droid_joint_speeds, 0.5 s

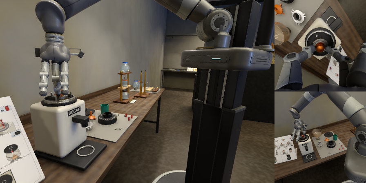R joints 40 55 28 77 -45 64 -103, 671 -252 271, 0 0 -100, 17 99 0, 33, tips 0 -29 176, 30 125 157, 0 27 178, -30 125 157. Torso joints 914. Base. Camera 712 381 388, -54 -81 -21, -84 55 3

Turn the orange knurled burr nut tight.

[0.27, 0.16, 0.50, 0.01, -0.56, 0.20, -1.70, 0.79, 0.000, 0.000, 0.000, 0.000, 0.000, 0.000, 0.000, 0.000, 0.000, 0.000, 0.000, 0.000, 0.002, 0.000, 0.000, 0.000]
